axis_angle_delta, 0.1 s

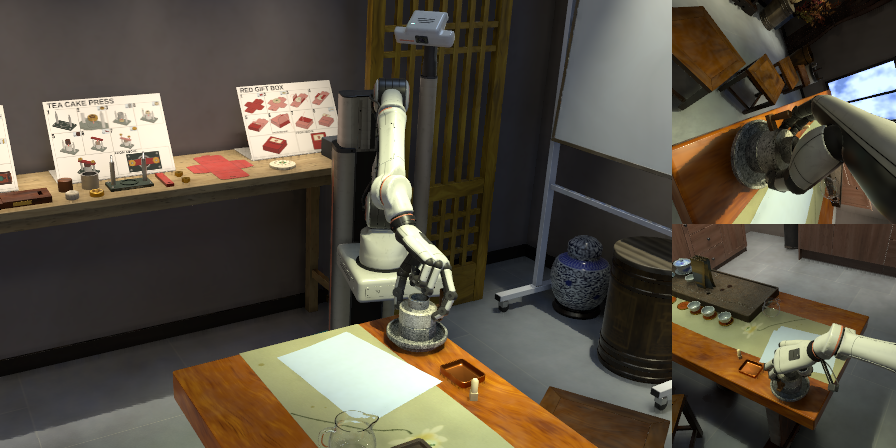R 616 -77 86, 30 -29 -91, 71 71 1, 81, tips 21 17 177, 34 119 178, 9 119 178, -14 57 88, -30 57 79. Camera 2177 -654 926, -91 21 -36, 22 97 2

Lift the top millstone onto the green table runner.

position: 0.0 -0.1 0.1; rotation: -0.66 0.67 0.33 0.2; gripper: 6.6; thumb: 0.2 3.5 -0.6; index: -0.2 -2.1 -0.2; middle: 0.0 -2.0 -0.4; ring: -0.1 0.1 -0.4; little: 0.0 0.1 -0.3
